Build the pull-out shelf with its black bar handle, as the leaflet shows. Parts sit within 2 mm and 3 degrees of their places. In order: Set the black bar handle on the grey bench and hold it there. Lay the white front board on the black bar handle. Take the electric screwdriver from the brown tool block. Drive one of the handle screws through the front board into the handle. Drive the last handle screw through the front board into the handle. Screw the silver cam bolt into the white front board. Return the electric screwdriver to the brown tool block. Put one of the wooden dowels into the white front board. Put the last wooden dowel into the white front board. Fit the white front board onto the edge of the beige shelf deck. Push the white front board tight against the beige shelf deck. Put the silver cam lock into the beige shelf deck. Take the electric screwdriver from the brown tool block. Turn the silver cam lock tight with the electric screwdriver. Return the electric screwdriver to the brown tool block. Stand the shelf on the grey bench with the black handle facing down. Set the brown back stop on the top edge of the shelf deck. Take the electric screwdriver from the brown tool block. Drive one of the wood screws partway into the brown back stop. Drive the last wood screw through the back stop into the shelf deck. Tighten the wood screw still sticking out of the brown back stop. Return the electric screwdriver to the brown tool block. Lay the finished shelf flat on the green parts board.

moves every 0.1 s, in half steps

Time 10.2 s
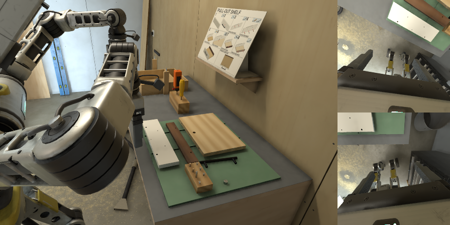C529 R471584373500600500549500413110e471541302 L448571463500600500549500413110e378525480

hold
B500500504
B500500515
B500500530
R500500502 L498500502 B500500544
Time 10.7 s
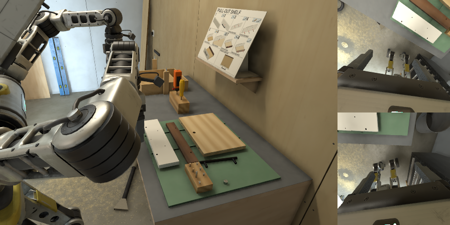C529 R471585378500600500553500415110e474541306 L444571466500600500553500415110e373525481

B500500555
R498500502 L498500502 B500500563
B500500569
B500500571
B500500570
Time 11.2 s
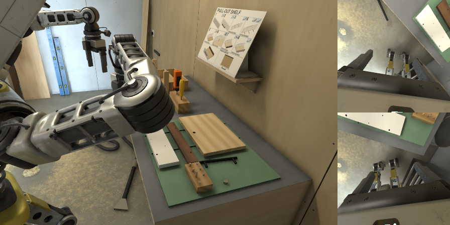C529 R465584405500600500574500433110e487541334 L415571483500600500574500433110e347525478

B500500566
B500500558
B500500548
R502500500 B500500535
B500500521
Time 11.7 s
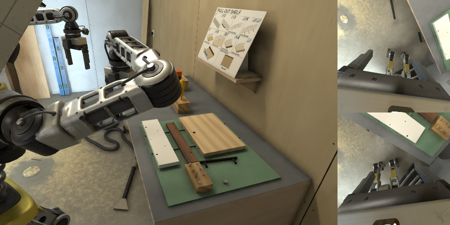C529 R457584422500600500585500448110e492541359 L394571490500600500585500448110e325525471

R502500498 L502500498 B502500507
L504500498 B510500500
B523500499
B537500500
B548500500
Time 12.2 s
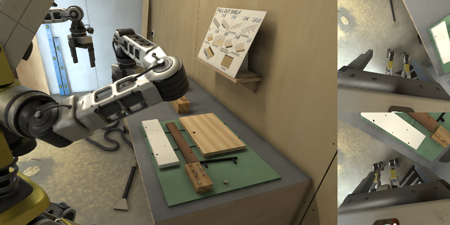C529 R463584432500600500585500448110e497541368 L400571499500600500586500448110e329525478

B555500500
B559500500
B558500500
B554500500
B546500500
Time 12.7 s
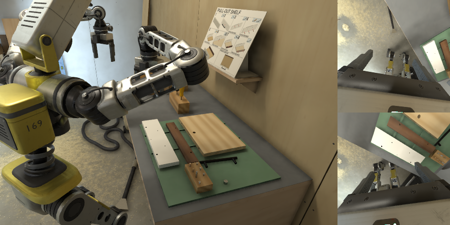C529 R480585459500600500585500448110e513541394 L416571526500600500586500448110e345525505

B535500500
L498498498 B521500500
hold
B500500496
B498500489
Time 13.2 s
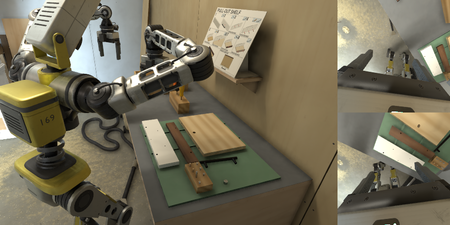C529 R484584464500600500585500447110e519541403 L421571532500600500585500447110e351525514

B500500481
B500500474
R502500498 L502500500 B501500467
B501500460
B500500454
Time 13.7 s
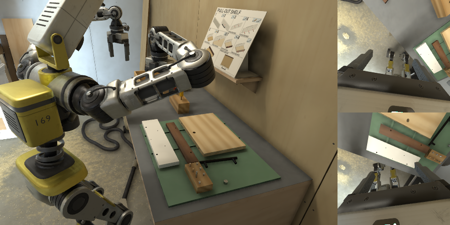C529 R489584455500600500579500439110e517541389 L433571529500600500579500439110e362525518

B500500448
L500500498 B500500443
B500500438
B500500433
R500500498 B500500428
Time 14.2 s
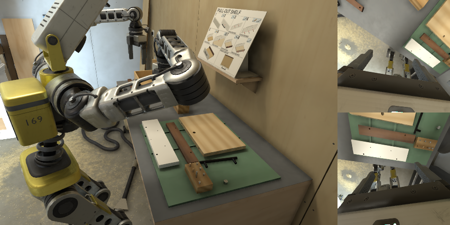C529 R496584430500600500561500421110e508541362 L461571516500600500561500421110e387525523

B500500425
B500500423
B500500420
B500500419
L502500498 B500500418
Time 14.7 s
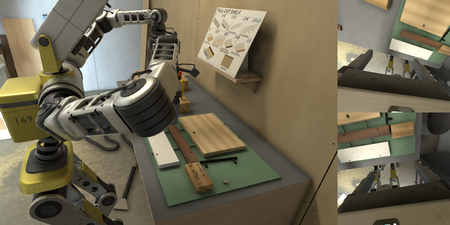C529 R496584402500600500537500407110e487541331 L486571495500600500537500407110e420525521

B500500418
B500500418
B500500419
B500500421
B500500424
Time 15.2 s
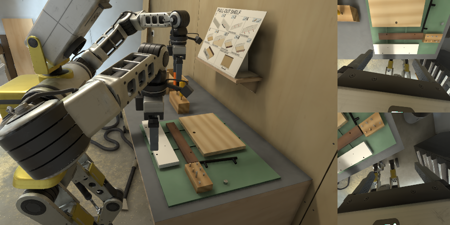C529 R486584369500600500504500400110e457541307 L508571459500600500504500400110e452525508

B500500427
B500500430
B500500435
L500500502 B500500440
B500500445
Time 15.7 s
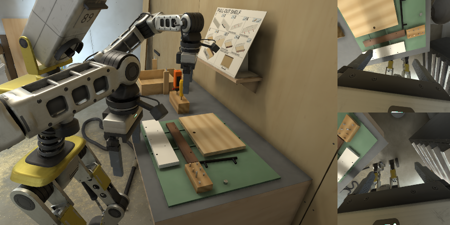C529 R473584350500600500481500402110e427541295 L515571432500600500481500402110e474525491

B500500451
B500500457
R500500502 B500500463
L500500502 B500500470
B500500477
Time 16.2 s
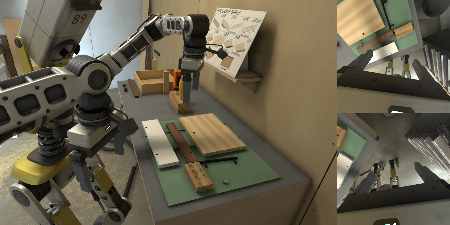C529 R462584338500600500464500407110e408541292 L517571412500600500465500406110e485525478

R502500500 B500500485
L500500502 B500500492
R502500502
hold
R500500500
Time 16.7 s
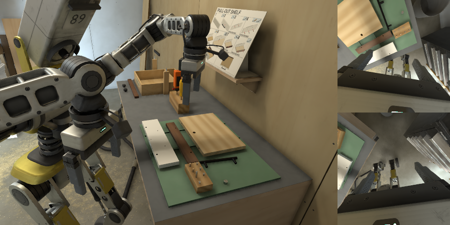C529 R460584337500600500463500407110e405541292 L517571410500600500463500407110e487525475

hold
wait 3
L498502496498500502500
L494504488492498506500
L490508478488496510500e502504502
L488510470484494512500e504504500
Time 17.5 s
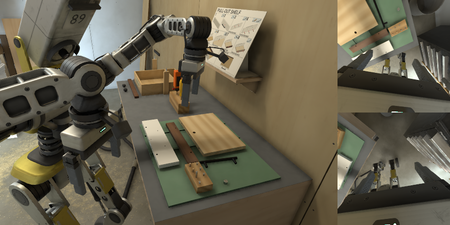C529 R460584337500600500463500407110e405541292 L515573407495600493465492407110e488526476

L484510462478492516500e506508502
L479508454474490520500e506512504
L477506446470488524500e508514502
L477502440466484528500e510516504
L479494434462478532500e510518506
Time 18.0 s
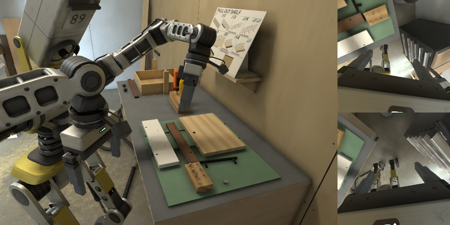C529 R460584336500600500462500407110e405541292 L509574392476590465482460410110e490529476

L483484430460472536500e512520504
L491476428460468542500e512522504
L503468428459462546500e512522506
L519462432457456548500e512524508
L535456438459452552500e512526508
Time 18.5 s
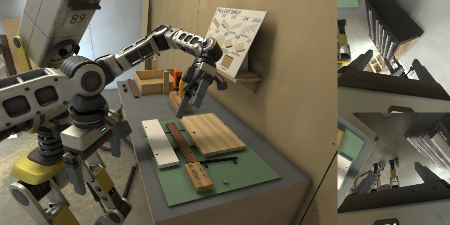C529 R460584337500600500463500407110e405541292 L509567375464559428528433431110e493535477

L555456445461446556500e512528508
L580460457463440562500e512530508
L602470473467436566500e512532508
L620486489471432568500e512532508
L632510507475430572500e510532510
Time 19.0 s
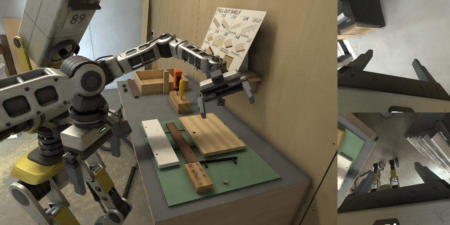C529 R460584337500600500463500407110e405541292 L537558365500513401593463495110e496543479

L638536528479428576500e510534510
L637564546483428578500e508536512
L627592563487428582500e506532510
L611620579493428584500
L589642591497430584500
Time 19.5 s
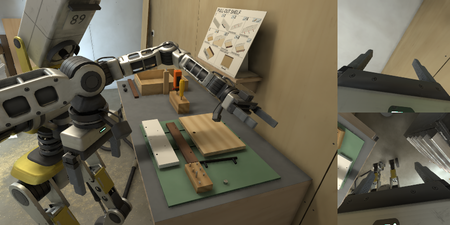C529 R460584336500600500462500407110e405541292 L571582381553524419573536558110e498552481

L561656599501430584500e506534510
L535660602509434582500e506538508
L513652598517442574500
L501628586525452560500
L497594570531466546500e510520476
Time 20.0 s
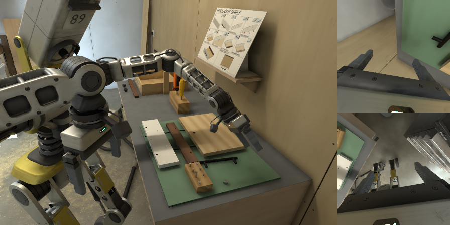C529 R460585337500600500463500407110e405541292 L577622407556572459499551586110e500560481

L497568558534478538500e510522470
L495550548534488532500e510520466
L488538538532494530500e508518464
L478532532528496530500e508514464
L472526526522500530500e508516468
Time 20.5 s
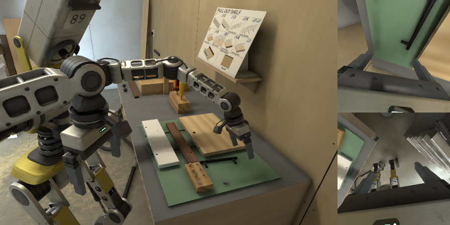C529 R460584336500600500463500407110e405541292 L574634418533593487480520596110e502565472

L470520520518502530500e504514470
L468518516514502528500e506516472
L466514512512502526500e502516480
L468510510510502524500e502514480
L472508506506504520500e502510484
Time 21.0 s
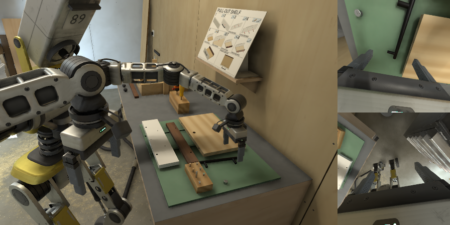C529 R460584337500600500463500407110e405541292 L565638422509600498479504598110e503569466

L478506502504504516500
L484504502504502512500
L488502502502500508500
L494500500500500504500
L498500500
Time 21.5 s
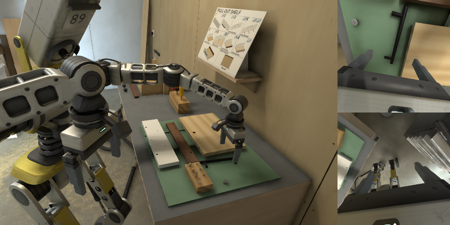C529 R460584337500600500463500407110e405541292 L561638422500600500481500598110e503570463

hold
hold
L500500502500500500460
L500500500500500500460
L500500500500500500460
L500500500500500500460
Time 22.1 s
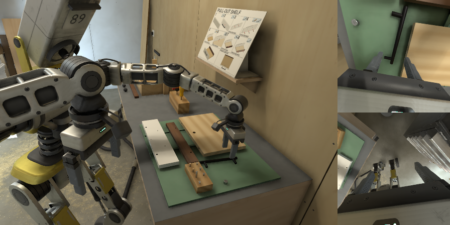C529 R460584336500600500463500407110e405541292 L561638422500600500481500598044e503570463

hold
hold
L500502500
L500514500
L498530502
L498538500
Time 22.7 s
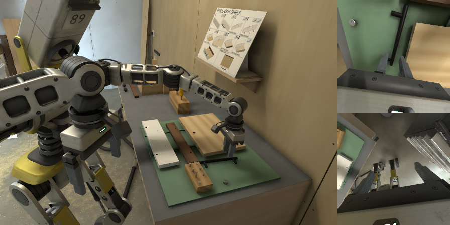C529 R460584336500600500463500407110e405541292 L561642423500600500481500598030e503572463

L500536500
L500532500
L500528500
L500518500
hold
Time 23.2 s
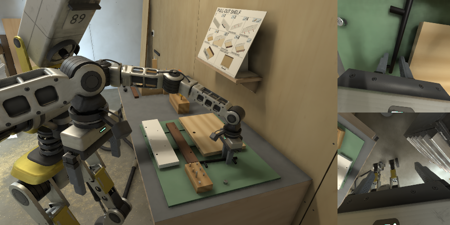C529 R460584337500600500463500407110e405541292 L561650423500600500481500598030e503577462

hold
L500500500500500500470
hold
hold
hold
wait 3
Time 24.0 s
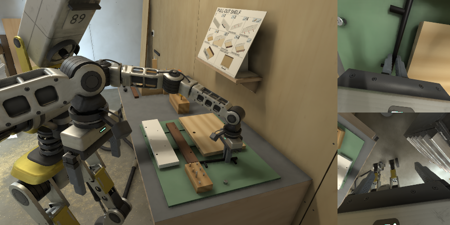C529 R460584337500600500463500407110e405541292 L561650423500600500481500598011e503577462

R500500504502502500500
R502502514506504500500
R504504524512508500500
R506504536516512500500
R509504546520516502500
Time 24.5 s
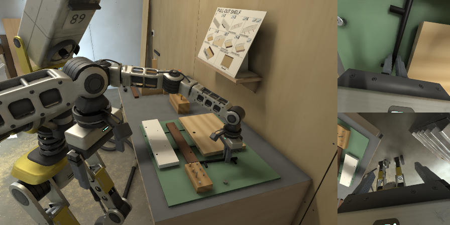C529 R461585343500600510456509411110e406541292 L561650423500600500481500598011e503577462

R509504558526518504500e512498504
R509500566532524506500e510498504
R511496576536530508500e514502504
R513492584540534512500e518506504
R513484590544538517500e520506506
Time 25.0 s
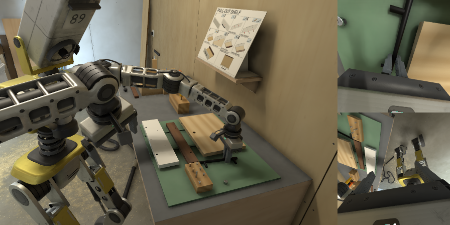C529 R464585361500593538435529429110e410542293 L561650423500600500481500598011e503577462

R515474596548544523500e522508506
R519466598552548531500e524510506
R525456596556552539500e524510506
R533448592557556545500e524512506
R539442586559558555500e526512508
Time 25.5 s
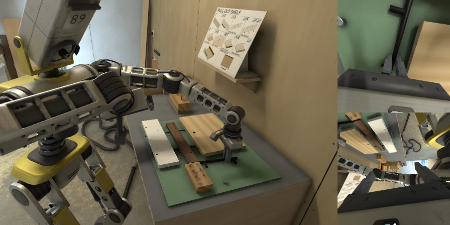C529 R470575387502564577404523483110e417544295 L561650423500600500481500598011e503577462

R549436577561560563500
R563436563563562571500
R573440549565562579500
R584446533567562589500
R598458515569562597500
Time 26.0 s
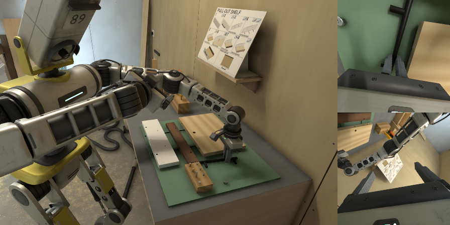C529 R491557403529515594428439532110e425548298 L561650423500600500481500598011e503577462

R608472493573564605500
R612486469577564609500
R609502449579562609500
R601518435579558607500
R589534429577558603500
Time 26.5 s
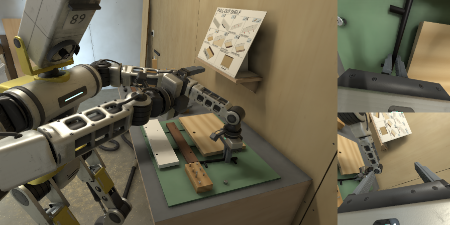C529 R520557392572507570528406480110e431552301 L561650423500600500481500598011e503577462

R573552429577558601500
R555568431577556597500
R537580438575556595500e510508506
R517588446571558595500e510502508
R500588456567558591500e508504506
